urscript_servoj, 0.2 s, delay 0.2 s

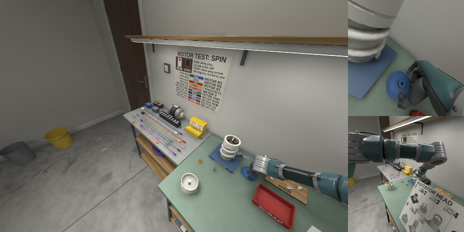R joints 79 67 -120 87 36 -46 101, 524 -468 28, 0 -1 -100, 72 -69 0, 40, tips 16 10 116, 15 86 119, 7 43 74, -10 40 64, -21 39 58. Torso joints 768. Base. Head 0 35. Camera 142 -6 707, 82 0 -58, 0 -100 0
servoj([1.3836, 1.1776, -2.0929, 1.5170, 0.6344, -0.7995, 1.7591])
rq_move(149)
set_thumb([0.016, 0.010, 0.116])
set_index([0.015, 0.086, 0.119])
set_middle([0.007, 0.043, 0.074])
set_ring([-0.010, 0.040, 0.064])
set_little([-0.021, 0.039, 0.058])
set_torso([0.768])
set_base([0.000, 0.000, 0.0000])
set_head([0.0015, 0.6112])

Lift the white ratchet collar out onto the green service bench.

servoj([1.5905, 1.2501, -2.0698, 1.6542, 0.7822, -0.9691, 1.5773])
rq_move(72)
set_thumb([0.016, -0.011, 0.124])
set_index([0.015, 0.105, 0.124])
set_middle([0.007, 0.044, 0.074])
set_ring([-0.010, 0.040, 0.066])
set_little([-0.021, 0.039, 0.059])
set_torso([0.769])
set_base([0.000, 0.000, 0.0003])
